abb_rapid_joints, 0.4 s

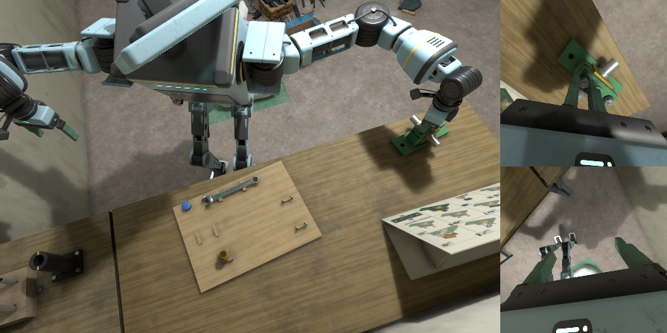R joints 139 77 -80 127 112 -111 54, 353 -356 247, 1 0 -100, 0 -100 0, 110. L joints 112 125 -85 81 94 -90 -159, 110 775 110, 0 0 -100, -90 43 0, 16. Torso joints 384. Base. Camera 705 358 973, -40 -14 -91, -16 98 -8
T_ROB_R: MoveAbsJ [139.1,76.9,-79.8,126.5,112.5,-110.6,54.3], vmax, fine, tool0;
T_ROB_R: g_MoveTo 110.0;
T_ROB_L: MoveAbsJ [112.0,124.6,-85.1,81.5,93.8,-89.8,-158.7], vmax, fine, tool0;
T_ROB_L: g_MoveTo 16.2;
Set_torso [383.7];
Set_base [0.0,0.0,0.0];

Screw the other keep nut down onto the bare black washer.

T_ROB_L: MoveAbsJ [112.0,124.8,-85.3,81.7,93.8,-89.6,-158.7], vmax, fine, tool0;
T_ROB_L: g_MoveTo 26.2;
Set_base [0.0,0.2,0.0];
